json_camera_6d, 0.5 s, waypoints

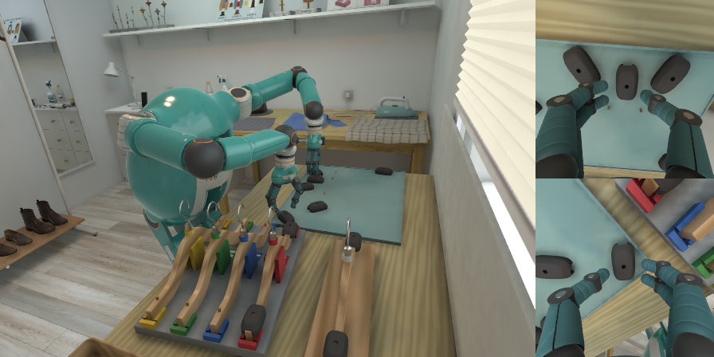R 57 91 1051, 3 92 40, -89 21 -41, 44, tips 0 -30 145, 12 31 146, -12 31 146. L 190 -39 1307, 7 93 36, 37 -36 86, 44, tips 0 30 145, 12 -31 146, -12 -30 146. Base. Camera 563, -7 -91 -40
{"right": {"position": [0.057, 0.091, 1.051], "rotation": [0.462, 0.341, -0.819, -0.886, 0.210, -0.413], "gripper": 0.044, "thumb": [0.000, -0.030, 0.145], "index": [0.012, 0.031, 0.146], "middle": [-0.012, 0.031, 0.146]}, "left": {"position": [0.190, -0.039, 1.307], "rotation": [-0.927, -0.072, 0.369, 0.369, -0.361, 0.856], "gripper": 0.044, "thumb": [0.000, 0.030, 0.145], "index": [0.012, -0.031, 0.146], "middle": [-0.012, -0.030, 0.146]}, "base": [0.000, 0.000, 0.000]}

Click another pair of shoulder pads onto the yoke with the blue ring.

{"right": {"position": [0.062, 0.115, 1.063], "rotation": [0.457, 0.342, -0.821, -0.889, 0.213, -0.406], "gripper": 0.048, "thumb": [0.000, -0.033, 0.146], "index": [0.012, 0.031, 0.147], "middle": [-0.012, 0.032, 0.147]}, "left": {"position": [0.193, -0.019, 1.316], "rotation": [-0.927, -0.072, 0.368, 0.369, -0.361, 0.857], "gripper": 0.046, "thumb": [0.000, 0.032, 0.146], "index": [0.012, -0.031, 0.147], "middle": [-0.012, -0.031, 0.146]}, "base": [0.000, 0.000, 0.000]}
